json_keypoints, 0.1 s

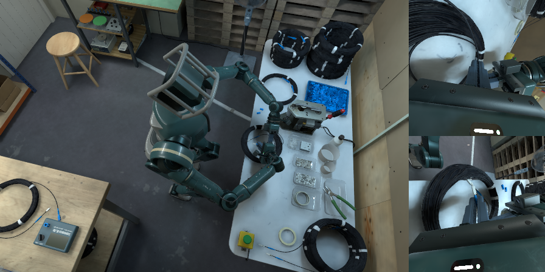R 431 77 811, -40 70 -60, -3 64 77, 5. L 487 92 815, 8 -77 -63, 7 -63 77, 2. Base. Camera 276 -542 2053, -11 43 -90, 97 24 0
{"right": {"points": [478.9, -6.0, 882.7, 431.3, 69.4, 801.4, 430.6, 85.4, 820.4]}, "left": {"points": [476.5, 183.7, 891.2, 487.4, 84.6, 823.5, 485.8, 98.4, 806.6]}, "base": [0.0, 0.0, 0.000]}

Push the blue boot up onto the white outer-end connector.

{"right": {"points": [475.6, -6.1, 882.5, 427.9, 71.0, 803.3, 427.4, 83.8, 818.6]}, "left": {"points": [476.5, 183.8, 890.9, 487.4, 85.3, 822.5, 485.9, 97.9, 807.0]}, "base": [0.2, 0.0, 0.000]}
